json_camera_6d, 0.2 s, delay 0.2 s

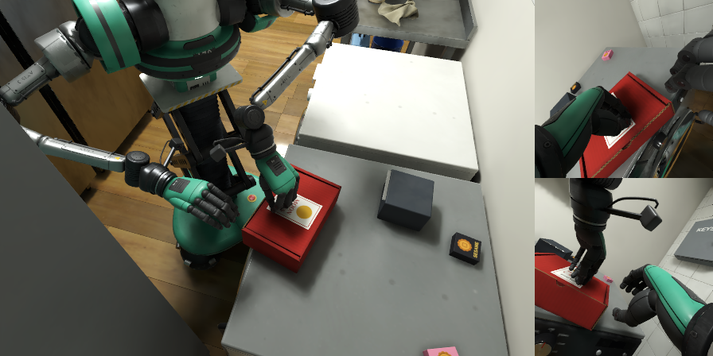R -91 81 692, 65 65 38, 61 -15 -78, 41, tips 15 19 124, 21 75 126, 4 75 125, -12 75 122, -27 77 109. L 15 66 749, -4 66 75, -70 -55 45, 0, tips 15 -43 124, 21 -53 125, 4 -48 124, -13 -51 122, -28 -53 110. Base. Camera 720, 0 -61 -79
{"right": {"position": [-0.091, 0.081, 0.692], "rotation": [0.453, -0.743, 0.492, 0.606, -0.148, -0.781], "gripper": 0.041, "thumb": [0.015, 0.019, 0.124], "index": [0.021, 0.075, 0.126], "middle": [0.004, 0.075, 0.125], "ring": [-0.012, 0.075, 0.122], "little": [-0.027, 0.077, 0.109]}, "left": {"position": [0.015, 0.066, 0.749], "rotation": [-0.710, 0.508, -0.488, -0.703, -0.555, 0.445], "gripper": 0.000, "thumb": [0.015, -0.043, 0.124], "index": [0.021, -0.053, 0.125], "middle": [0.004, -0.048, 0.124], "ring": [-0.013, -0.051, 0.122], "little": [-0.028, -0.053, 0.110]}, "base": [0.000, 0.000, 0.000]}

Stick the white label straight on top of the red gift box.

{"right": {"position": [-0.090, 0.082, 0.692], "rotation": [0.453, -0.743, 0.492, 0.607, -0.147, -0.781], "gripper": 0.041, "thumb": [0.015, 0.019, 0.124], "index": [0.021, 0.075, 0.126], "middle": [0.004, 0.075, 0.125], "ring": [-0.012, 0.075, 0.122], "little": [-0.027, 0.076, 0.109]}, "left": {"position": [0.067, 0.091, 0.731], "rotation": [-0.710, 0.509, -0.488, -0.703, -0.556, 0.443], "gripper": 0.000, "thumb": [0.016, -0.055, 0.120], "index": [0.020, -0.047, 0.123], "middle": [0.004, -0.047, 0.124], "ring": [-0.013, -0.051, 0.122], "little": [-0.028, -0.053, 0.110]}, "base": [0.000, 0.000, 0.000]}
